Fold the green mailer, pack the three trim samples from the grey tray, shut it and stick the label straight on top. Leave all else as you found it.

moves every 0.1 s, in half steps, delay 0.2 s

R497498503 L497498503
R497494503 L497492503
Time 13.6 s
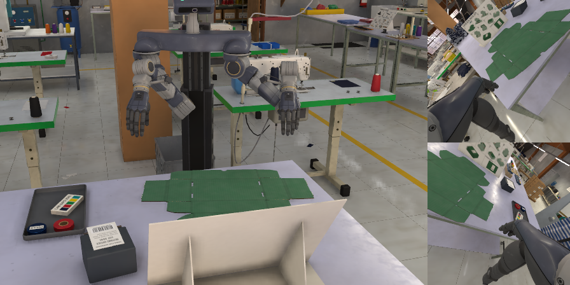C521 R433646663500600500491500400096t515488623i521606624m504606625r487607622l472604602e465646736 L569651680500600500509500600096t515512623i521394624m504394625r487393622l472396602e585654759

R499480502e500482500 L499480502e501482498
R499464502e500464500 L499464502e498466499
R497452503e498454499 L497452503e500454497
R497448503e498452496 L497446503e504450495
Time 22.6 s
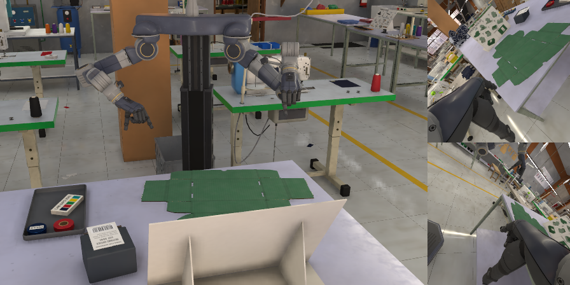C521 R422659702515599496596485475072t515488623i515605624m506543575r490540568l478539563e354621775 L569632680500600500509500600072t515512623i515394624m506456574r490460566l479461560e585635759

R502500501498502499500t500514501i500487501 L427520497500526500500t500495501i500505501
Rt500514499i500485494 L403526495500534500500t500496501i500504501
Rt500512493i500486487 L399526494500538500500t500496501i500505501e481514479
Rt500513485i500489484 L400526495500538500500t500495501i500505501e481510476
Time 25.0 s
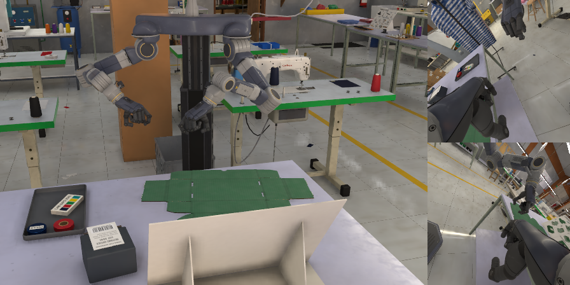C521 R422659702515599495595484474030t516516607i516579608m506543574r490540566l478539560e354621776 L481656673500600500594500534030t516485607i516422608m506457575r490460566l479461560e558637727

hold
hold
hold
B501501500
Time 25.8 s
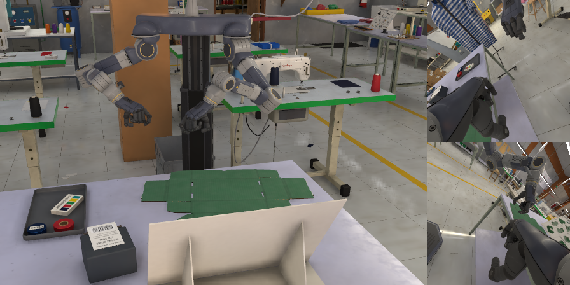C521 R423659699516599495595484475030t516516607i516579608m506543574r490540566l478539560e355621772 L483656671500600500594500535030t516485607i516422608m506456575r490460566l479461560e560637724

B541521511
B547524512
B550526514
B552527515
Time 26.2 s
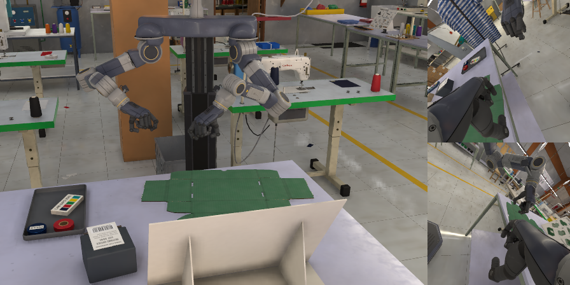C521 R436659675516599496596484478030t516516607i516579608m506543574r490540566l478539560e363621750 L497656649500600500592500538030t516485607i516422608m506456575r490460566l479461560e570637709

B553527515
B553526514
B549525513
B544523512
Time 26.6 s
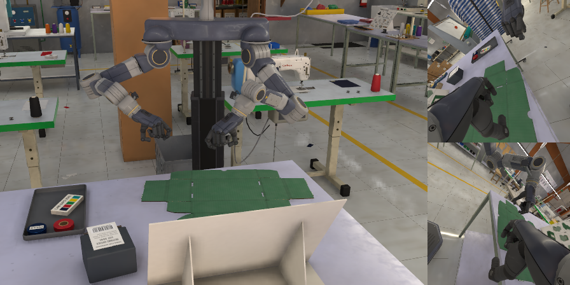C521 R450659653516599497597484482030t516516607i516579608m506543574r490540566l478539560e376621721 L512656629500600500591500542030t516485607i516422608m506456575r490460566l479461560e584637689

R499498507500500500500 B539520510
B532515508
B523511506
B513507504
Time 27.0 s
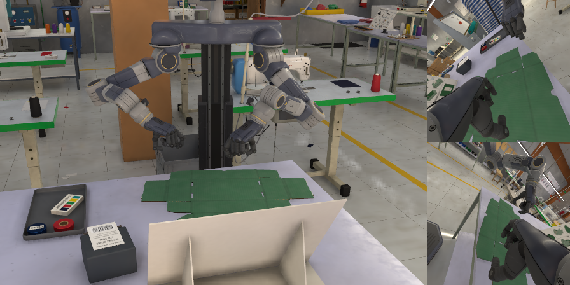C521 R462659634515599498598484485030t516516607i516579608m506543574r490540566l478539560e386621700 L525656612500600500589500545030t515485607i516422608m506456575r490460566l479461560e595637675

R496498505
hold
hold
hold
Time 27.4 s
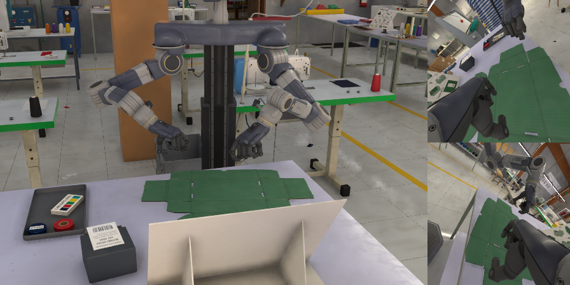C521 R464659631516599497598484486030t516516607i516579608m506543574r490540566l478539560e388621696 L527656610500600500589500545030t515485607i516422608m506456575r490460566l479461560e597637672

hold
hold
hold
hold
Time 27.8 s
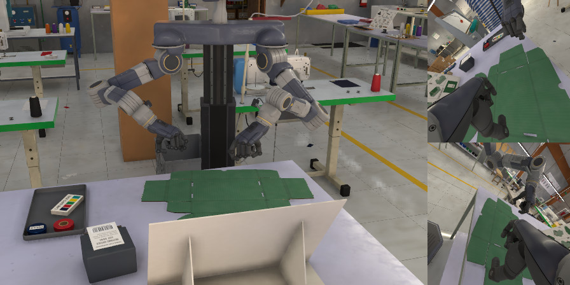C521 R464659630516599498598484486030t516516607i516579608m506543574r490540566l478539560e388621696 L527657609500600500589500545030t515485607i516422608m506456575r490460566l479461560e597637672

hold
hold
R500528500 L494542495
R501556498500498500500 L488586490
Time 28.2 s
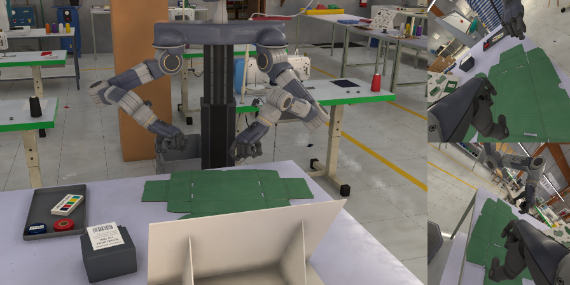C521 R464659631516599498598484486030t516516607i516579608m506543574r490540566l478539560e388621696 L527656610500600500589500546030t515485607i516422608m506456575r490460566l479461560e597637672

R501564498 L488596493
R500560500e512522502 L493582496
R499536502 L497568500
R499510502499500502500 L500554503
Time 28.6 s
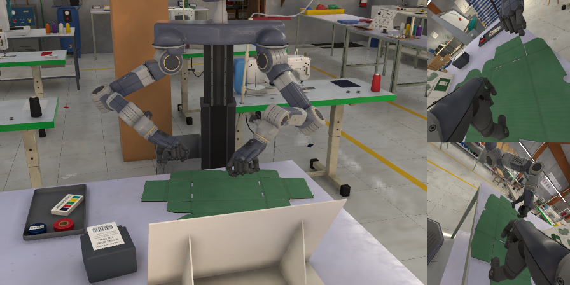C521 R464672630516599498598484487030t516516607i516579608m506543574r490540566l478539560e390627697 L525675607500600501589500545030t515485607i516422608m506456575r490460566l479461560e593644677

L503542503e497510513
L502530504e499506507
L502520501e499504504
hold
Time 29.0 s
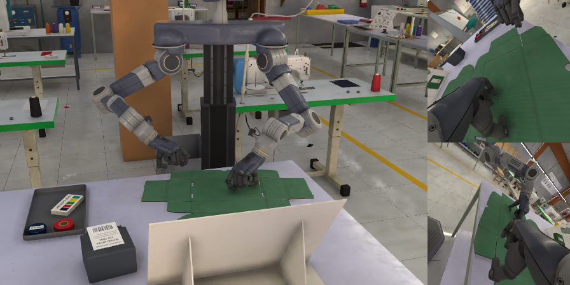C521 R464673631515599497598484487030t516516607i516579608m506543574r490540566l478539560e391628697 L525683608500600499589500546030t515484607i516421607m506456575r490460566l479461560e592647679

hold
Lt501501501
hold
R501500498 L500520503
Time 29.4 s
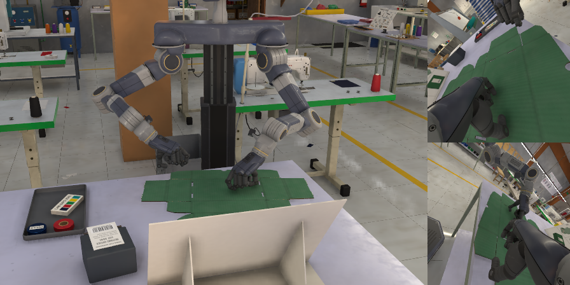C521 R464673630515599497598484487030t516516607i516579608m506543574r490540566l478539560e391628697 L525683607500600499589500546030t516484607i516421607m506456575r490460566l479461560e592647679

R503500497
L500520503502500501500t500502501
hold
hold
R503518500
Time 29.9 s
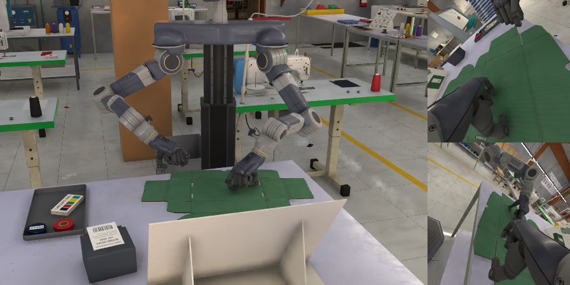C521 R464673630515599497598484487030t516516607i516579608m506543574r490540566l478539560e391628697 L525683607501600499589500546030t516484607i516422607m506456575r490460566l479461560e592647679

R507538498 L500522503
R507540498 Li499500501
R506532499 L500524503
R504522498
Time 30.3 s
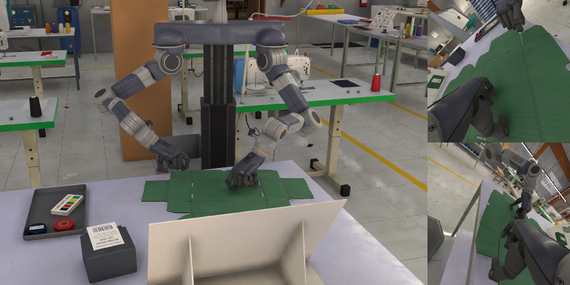C521 R465680630516599498598484487030t516516607i516579608m506543574r490540566l478539560e393631697 L525683607501600499589500546030t516484607i516422607m506456575r490460566l479461560e592647679

R504514498
R507508498
R511504499 Lt500502501
R513504500
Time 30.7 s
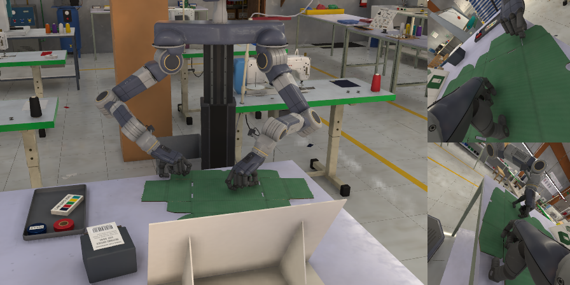C521 R466683630515599497598485487031t515516607i516579608m506543574r490540566l478539560e394632697 L525683607501600499589500546030t516484607i516422607m506456575r490460566l479461560e592647679

R513504500
Rt501500500
R510504500
R510500500e498496496 Li499499502
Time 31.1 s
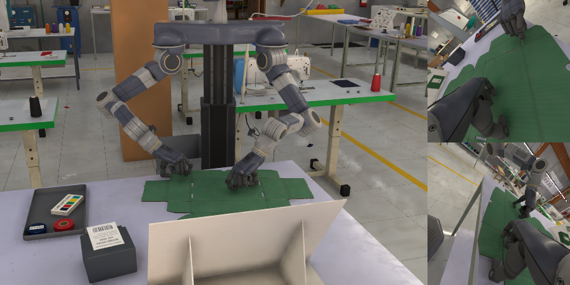C521 R467683630515599497598485486032t515515607i516579608m506543574r490540566l478539560e394633696 L525683607501600499589500546030t516485607i516422607m506456575r490460566l479461560e592647679

R510496500
R510490500
R509482502t501502499 Li499498501
R512478502t501503499
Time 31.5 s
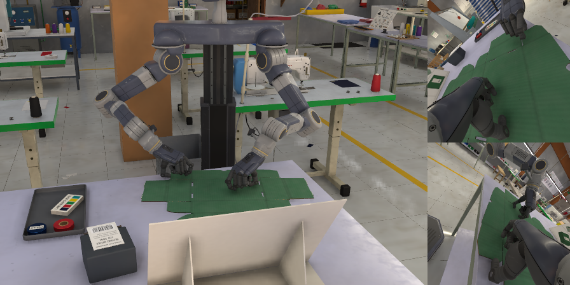C521 R467682630515599497598485487033t516514608i516579608m506543574r490540566l478539560e393632696 L524683607501600499589500546030t516485607i516423608m506456575r490460566l479461560e592647679

R514476502 Lt500501500
R517472501 Li499497501
R522470502t501504498
R529468503
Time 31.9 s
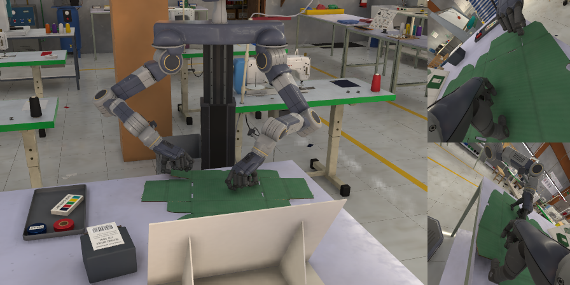C521 R468677630515599497598485487033t516514608i516579608m506543574r490540566l478539560e393630695 L524683607501600499589500546030t516485607i516423607m506456575r490460566l479461560e592647679

R534468503
R540472502t501504498e501486477
R544476503t501503499i500499500 Li499497502
R549482504t500504499i500497499m500500499r500500499l501500499
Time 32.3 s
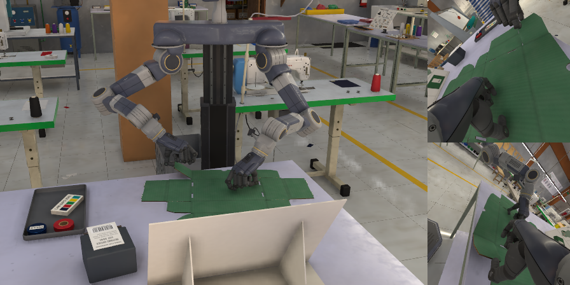C521 R472669630514599497598485487032t516515607i516579608m506543574r490540566l478539560e392627691 L525683607501600499589500546030t515485607i516422607m506456575r490460566l479461560e592647679

R550492502t500505500i500495499m500500497r500500497l501500498 Li499496502
R550502502t501505499i501495499l500500497
R551510501t501505499i501495499m500500497r500500497 Lt501501501
R551518501t501505500i500495499m500500497r500500497l500500498e516508474
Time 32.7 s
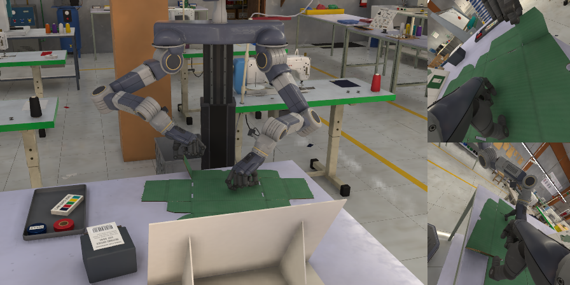C521 R481664631515599497598485487024t515520606i517574607m506543572r490540564l479539557e393625685 L525683607500600499589500546030t515484607i516422607m506456575r490460566l479461560e592647679

R548524501t501502501i500495500m500500497r500500497l501501498e518508476 Lt501502501
R540528502t501495502i500501502m500500504r500500502l501499503
R536524501i499502502r500500505l500499504
R531526500t500500501i500499500m500500503r500500504l500500503
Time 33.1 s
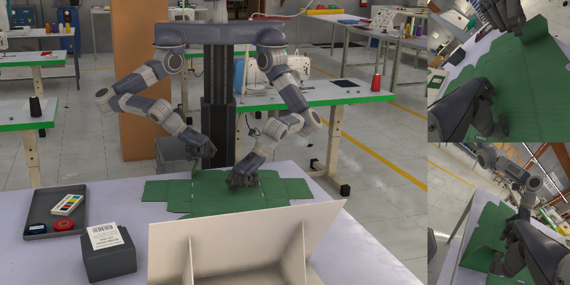C521 R492669631515599498598485487018t517523606i517570607m506543571r490540563l479539557e397626680 L525683607500600499589500546030t516484607i516422607m506456575r490460566l479461560e592647679

R527530502t500503500i501496499m500500498r500501499l500501498
R520530501m500500497r500500497
R516528500t500504499i500497499m500500497r500500497 Lt501503501
R513524500t500504499i500497499m500500498r499501498l500500498
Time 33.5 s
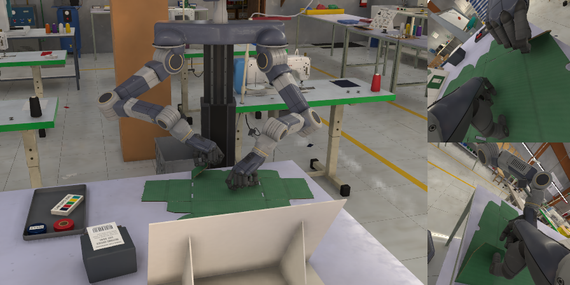C521 R497674632515599498598485487016t517525606i518567607m506543571r490541563l479540557e401630678 L525683607500600499589500546030t516484607i516422607m506456575r490460566l479461560e592647679

R510522500t500500501i499502501m500500504r500500502l500499503
R508520499r500501503l500499503
R507516498t501497501r500500502
R504510498t501497501r500500502l500500501e501498496
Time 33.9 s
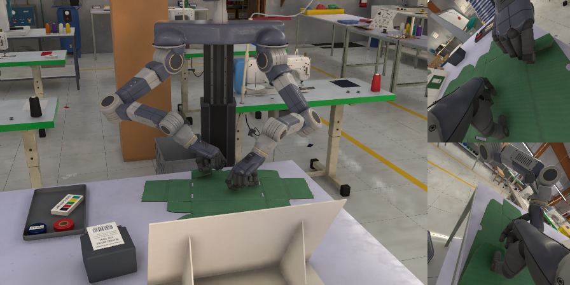C521 R499679632515599498598484487014t517527606i517568607m506543573r490541564l479539558e403632678 L525683607500600499589500546030t516484607i516422608m506456575r490460566l479461560e592647679

R500500500t500498501
R487476500 Lt502503501
R473452498
R461446496
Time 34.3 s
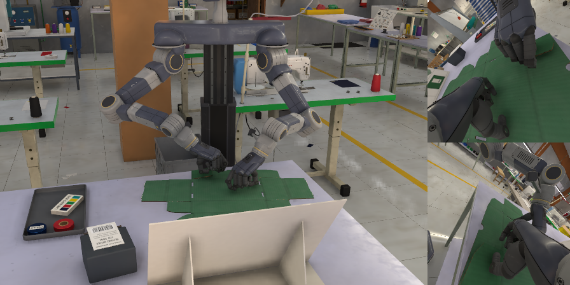C521 R499678632515599497598484487017t517525607i517569608m506543574r490541566l478539559e402631678 L525683607500600499589500546030t516484607i516422608m506456575r490460566l479461560e592647679

R453454497
R447466498t500501499e473480527 Li499496501
R445476491t500499499i500502500e476482522
R460490454e496488492
